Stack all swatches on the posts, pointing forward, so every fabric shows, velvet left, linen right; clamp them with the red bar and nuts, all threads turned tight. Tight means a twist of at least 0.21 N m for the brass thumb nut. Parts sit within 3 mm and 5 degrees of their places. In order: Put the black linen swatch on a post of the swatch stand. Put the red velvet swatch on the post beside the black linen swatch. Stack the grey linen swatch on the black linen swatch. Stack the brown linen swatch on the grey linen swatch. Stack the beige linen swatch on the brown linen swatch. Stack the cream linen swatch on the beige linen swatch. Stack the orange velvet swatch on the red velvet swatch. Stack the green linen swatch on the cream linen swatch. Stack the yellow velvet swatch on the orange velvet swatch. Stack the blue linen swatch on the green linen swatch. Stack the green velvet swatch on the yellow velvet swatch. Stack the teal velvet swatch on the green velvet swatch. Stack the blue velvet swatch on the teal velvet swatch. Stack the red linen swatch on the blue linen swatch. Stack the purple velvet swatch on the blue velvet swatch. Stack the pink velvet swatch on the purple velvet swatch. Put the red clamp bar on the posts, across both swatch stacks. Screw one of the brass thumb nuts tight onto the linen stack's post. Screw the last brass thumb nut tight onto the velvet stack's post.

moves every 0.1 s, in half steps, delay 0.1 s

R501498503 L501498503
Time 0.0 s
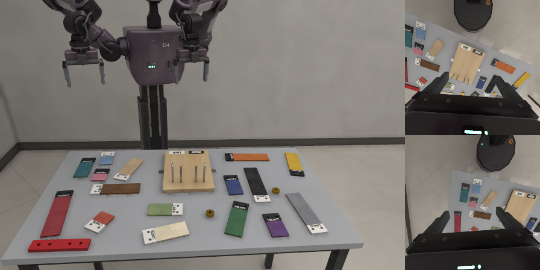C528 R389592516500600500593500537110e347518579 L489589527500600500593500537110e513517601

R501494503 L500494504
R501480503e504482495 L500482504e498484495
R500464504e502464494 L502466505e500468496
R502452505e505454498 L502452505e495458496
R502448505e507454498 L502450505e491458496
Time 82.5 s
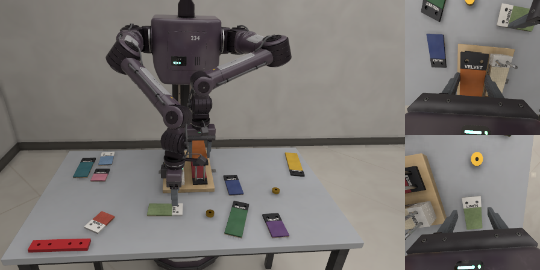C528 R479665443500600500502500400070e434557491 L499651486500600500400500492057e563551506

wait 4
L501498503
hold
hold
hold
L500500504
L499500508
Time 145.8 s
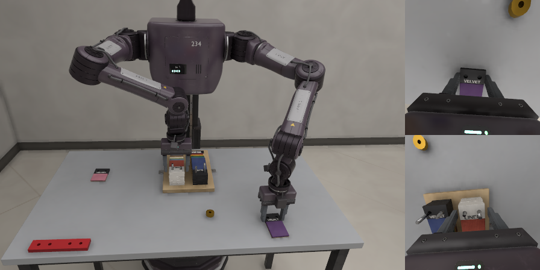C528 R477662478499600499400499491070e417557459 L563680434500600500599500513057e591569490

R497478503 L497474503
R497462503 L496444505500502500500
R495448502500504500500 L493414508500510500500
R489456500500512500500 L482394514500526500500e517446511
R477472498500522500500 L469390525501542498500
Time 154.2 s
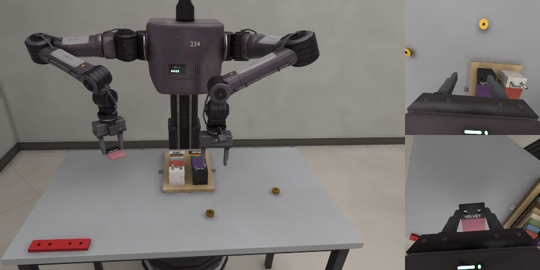C528 R422647484500600500566500575057e358560504 L519650469500600500400500493070e584544484

R621496469498394499500e599466339 L614498441e567508555
R621498475498394499500e621446355 L616498441e559514554
R619498479498392499500e633450381 L616502441e541506543
R621498486500392500500e633470407 L610506441
R622498493500394500500 L598510445e517518517
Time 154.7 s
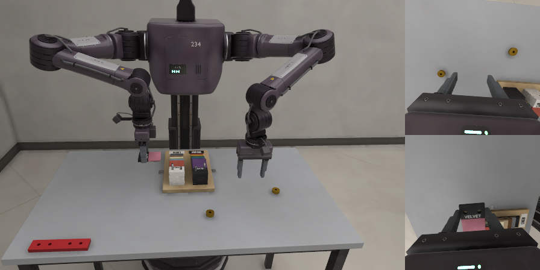C528 R455647476500600500470500595057e391550468 L551651452500600500400500493070e598545497

R623498502500394500500 L576516458e510526508
R623498508501394498500 L556520472e501520498
R617498514499400497500 L532512484e498510495
R607498517499408497500 L513506494
R585498517498426499500
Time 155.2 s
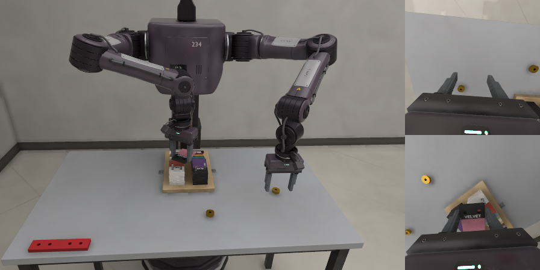C528 R491647477500600500402500520057e427547459 L568655443500600500400500493070e600549499

R558502516500446500500
R533508508501468498500
R513512505501486498500
R503512503
R499512502
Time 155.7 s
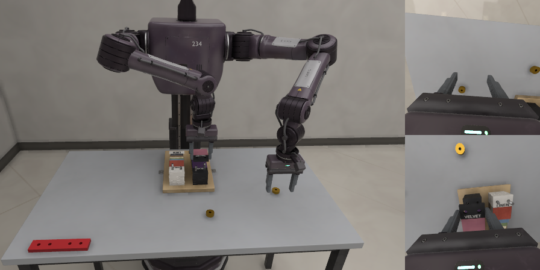C528 R500649479500600500400500492057e437548459 L567655443500600500400500493070e600549499

R497508501 L499498502
R497504501
hold
hold
hold
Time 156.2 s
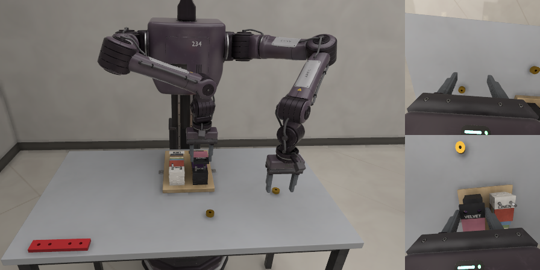C528 R501651479500600500400500492057e437549459 L568655442500600500400500493070e600549499

hold
R497498503
R494500504 L495498502
hold
L495496502
R497498501
hold
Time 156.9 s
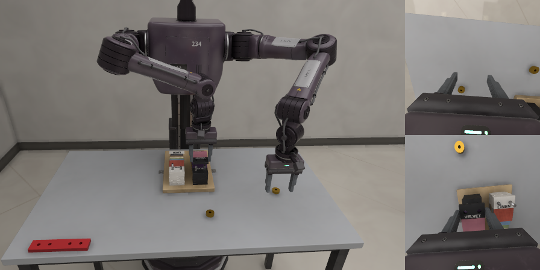C528 R500651479500600500400500492057e437549459 L567655442500600500400500493070e599549499

hold
R497500503500498500500
R497502503
R497504503
R499506504
R499508504
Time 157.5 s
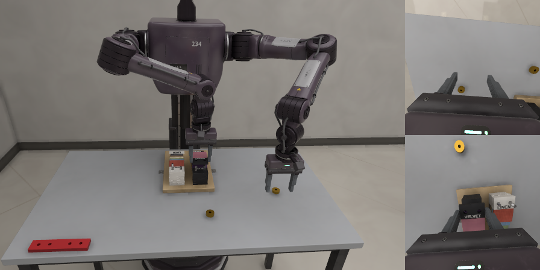C528 R500652479500600500400500492057e437550459 L567655442500600500400500493070e599549499

R497510501
R497508501
R499506502
hold
R497500501
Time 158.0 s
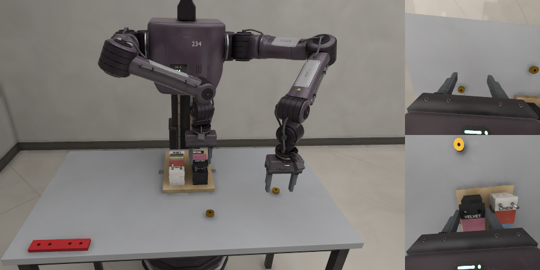C528 R500654480500600500400500492057e438551459 L567655442500600500400500493070e599549499

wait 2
R497504501
R497508501
R497510501
R497512501
R497514501
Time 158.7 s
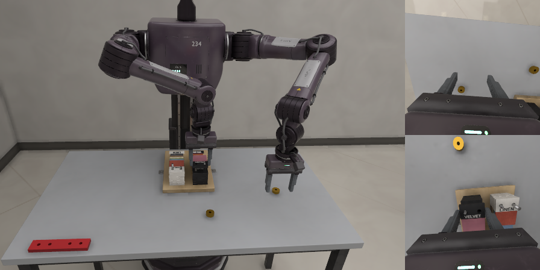C528 R500656480500600500400500492057e438552459 L567655443500600500400500493070e599549499

R497520501
R497524501499500502500 L499500502
R497526503
R497520501
R497506503
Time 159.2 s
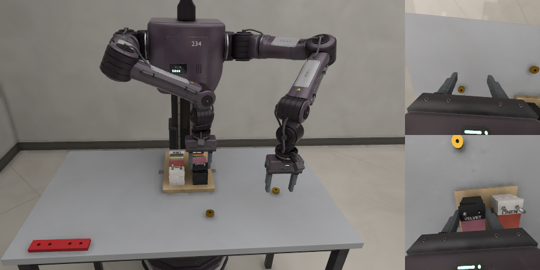C528 R500661479500600500400500492057e439555459 L567656443500600500400500493070e599549499

R497500503
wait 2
R497500501
hold
R497502503
hold
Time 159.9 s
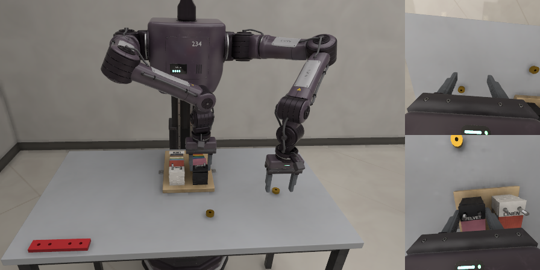C528 R500661480500600500400500492057e439556459 L567655443500600500400500493070e600549499

hold
R497500501502498501513 L497498501500500500473
hold
R497500501500500500500
hold
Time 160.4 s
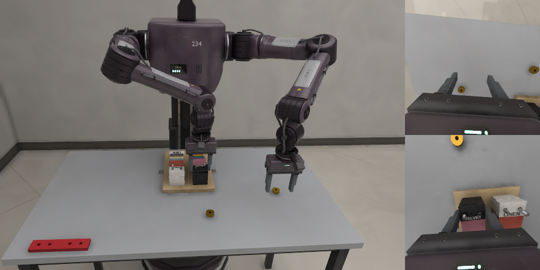C528 R500661480500600500400500491062e439556459 L567655443500600500400500493070e599549499

hold
hold
hold
hold
hold
R497490503 L495498502500496500500
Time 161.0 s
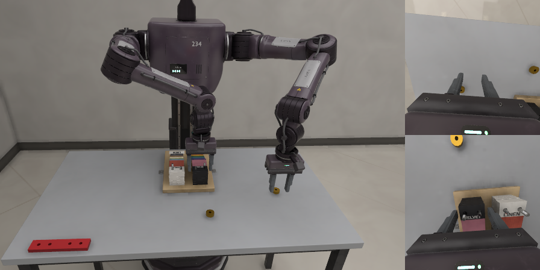C528 R500662479500600500400500491070e439556459 L567655443500600500400500493043e599549499

R497480503 L489498502500492500500
R497460501e497470501 L472498500500478500500
R496448500 L453498499500462500500
R488456493500496500500 L430498497500442500500
R476472484500490500500 L410500496501424498500
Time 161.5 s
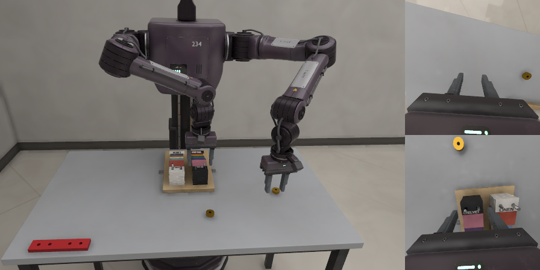C528 R499653479500600500400500491070e436549459 L560655442499600500405500470043e596551495

R456486470500482500500 L396504493501412498500
R433496456500474500500 L390508492500404500500e443524448
R416500440500466500500 L389512494498402499500
R406500432500460500500 L389514494498404499500
R398500430500456500500 L395520495500408500500
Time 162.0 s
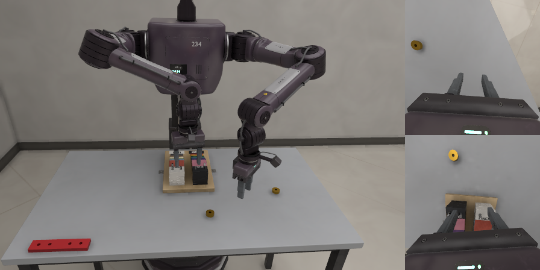C528 R483650467500600500405500467070e417543460 L531658439500600500460500408043e581559481

R397498427500456500500e414474523 L405522496500416500500
R397498427500456500500e425472527 L425520500500432500500
R398498425500456500500e427492528 L445518498499450502500
R400498426500456500500e423518529 L470514499499472502500
R397500427500456500500e429528529 L487508501498488499500
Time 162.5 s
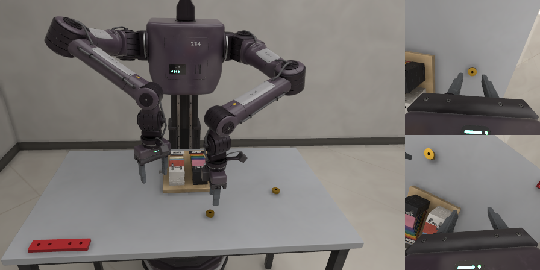C528 R455650446500600500427501432070e395540467 L510663438500600500523500403043e568568475

R395500426499456502500e441530527 L497504501498496499500
R397498427497454501500e457524522 L501502503
R399498428500454500500e473516515
R400498426499456502500e484514509
R400498426497456501500e493522502
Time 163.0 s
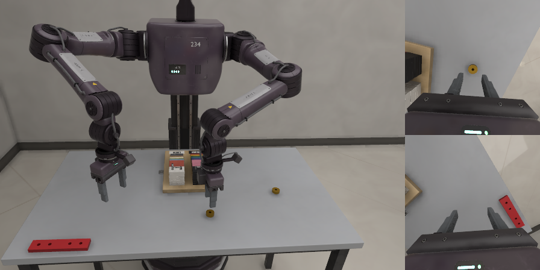C528 R427650425500600501461501408070e383545474 L509665438500600500526500403043e567568475

R399500428500456500500e502526494
R406500432500458500500
R416504438497462501500
R434520449497468501500
R451538465499476502500
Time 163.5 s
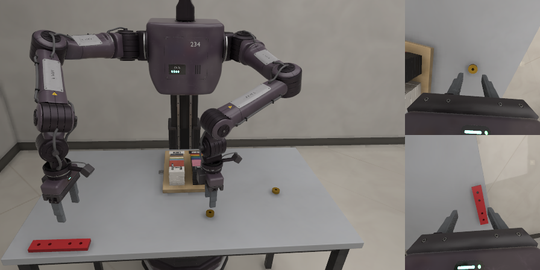C528 R401652405501600500498500400070e386550471 L509665438500600500526500403043e567568475

R473552481499486502500
R490556492
R498540499
R501520503
R502506505
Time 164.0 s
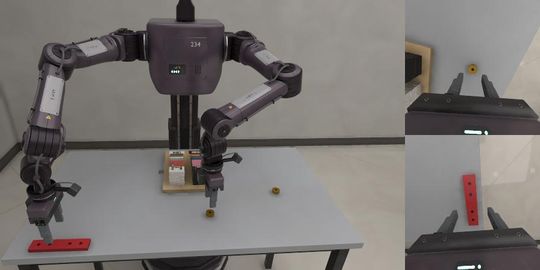C528 R396665400500600501507501400070e391558467 L509665438500600500526500403043e567568475

hold
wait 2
R501498503
hold
hold
L506500502
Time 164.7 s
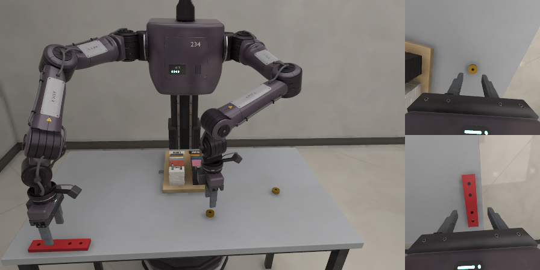C528 R396665401500600500507500400070e391558467 L509665438500600500526500403043e567568475

hold
hold
hold
R502504505500500500479
R503514508
R505528508
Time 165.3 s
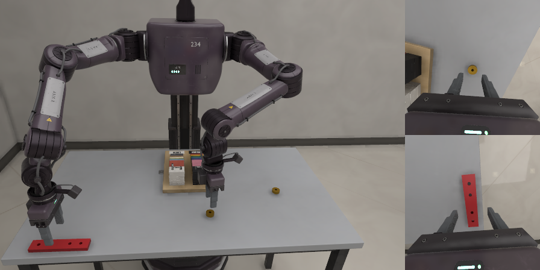C528 R396666401500600500507500400070e391559467 L510665438500600500525500403043e567568475

R503540508
R503548508
R503546503 L501498503
R503532503
R503518503
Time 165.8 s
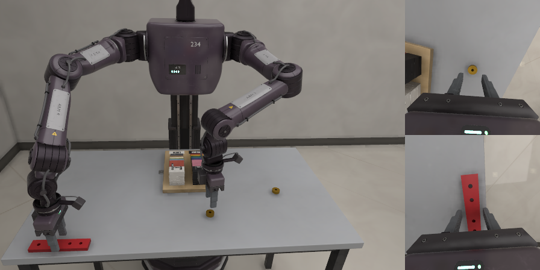C528 R396678402500600501507501400049e396567466 L510665438500600500526500403043e567568475

R500506504
hold
hold
hold
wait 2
R503496503
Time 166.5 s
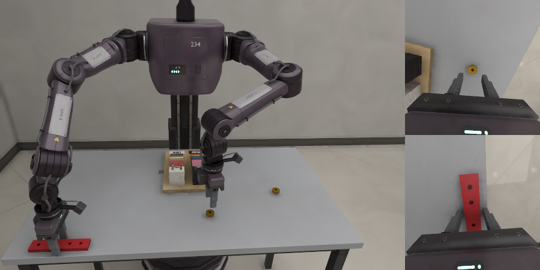C528 R396680402500600500507500400049e396568466 L510665438500600500526500403043e567568475

R506496507
R506496507
hold
hold
R501498503500500500460
R501498503500500500460
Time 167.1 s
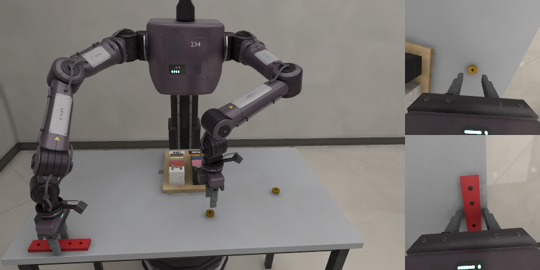C528 R397680402500600500507500400049e396567466 L510665438500600500526500403043e567568475

R500496504500500500460
R502496505
R502496505500500500463
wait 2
R501494503
R501490503
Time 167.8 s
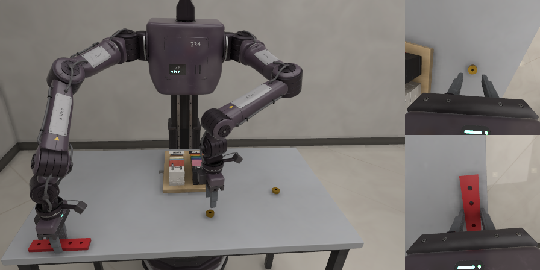C528 R397680402500600501507501400035e396567466 L510665438500600500525500403043e567568475

R502476505
R502460505
R507438509
R517420517
R534410534
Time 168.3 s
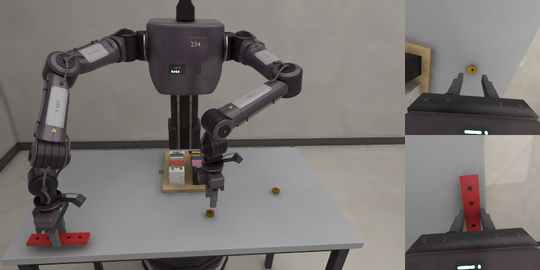C528 R398669403500600500507500400035e389558468 L510665438500600500526500403043e567568475

R552408550
R570418563
R583434574
R589456581500498500500
R591476581
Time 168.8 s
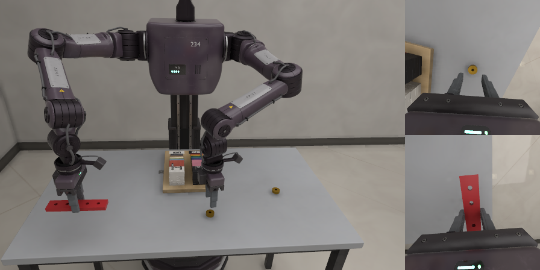C528 R415648418500600500507500400035e379546477 L510665438500600500526500403043e567568475

R593490582
R596496581
R595500583e527496478
R593498582e536498473
R593498582e542504469
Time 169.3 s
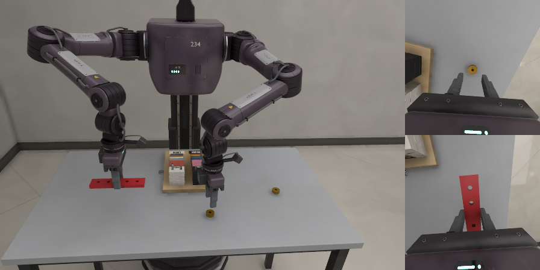C528 R440647440500600500508500400035e383545474 L510665438500600500525500403043e567568475

R592500584e549506465
R591500581
R593498582
R593498582
R591498581500498500500
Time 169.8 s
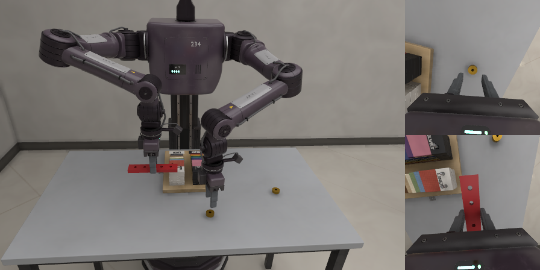C528 R464647463500600500508500400035e400547464 L510665438500600500525500403043e567568475

R588498578
R583498574
R567500562e584498487
R551502547e570482495
R530506528e548486499
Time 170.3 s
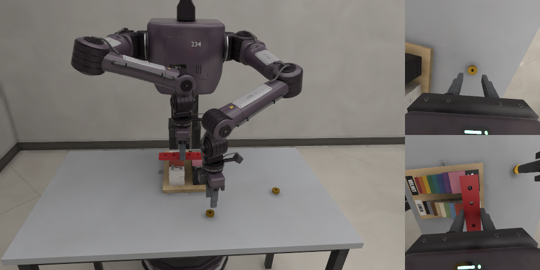C528 R486647481500600499508499400035e425548459 L510665438500600500526500403043e567568475

R514510514
R504512506
R499514504
R497510501
R499504502
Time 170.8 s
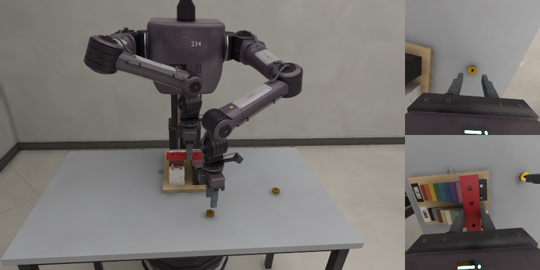C528 R489650484500600500508500400035e429549458 L510665438500600500526500403043e567568475

R499500502
hold
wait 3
R497500501
hold
R497500501
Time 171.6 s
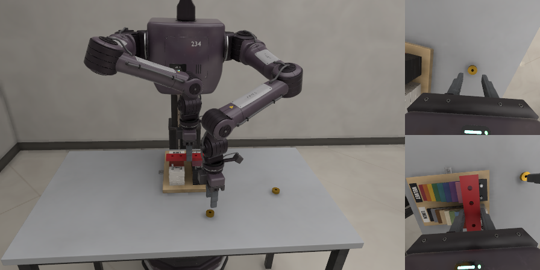C528 R489651484500600500508500400035e428549458 L510665438500600500526500403043e567568475

hold
hold
R500498500
R500498496
R500498489
R500500483
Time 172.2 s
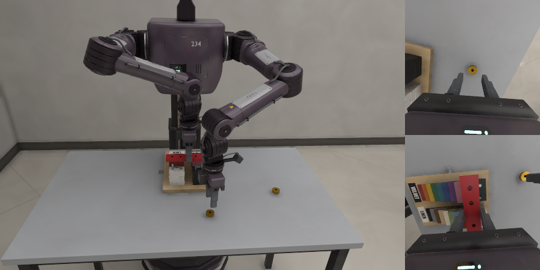C528 R489651482500600500508500400035e428549458 L510665438500600500526500403043e567568475

R501500479
R501500479
R501500487
R500500496
R500502500
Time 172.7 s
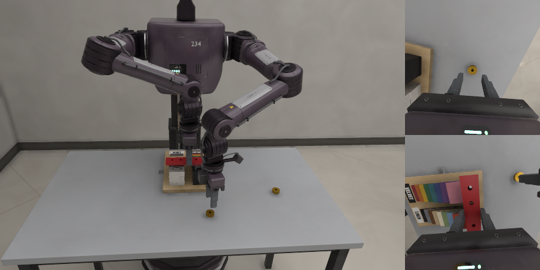C528 R489651478500600500508500400035e427549458 L510665438500600500525500403043e567568475

R499504502
R499508502
R499510502
R499508502
R499504502
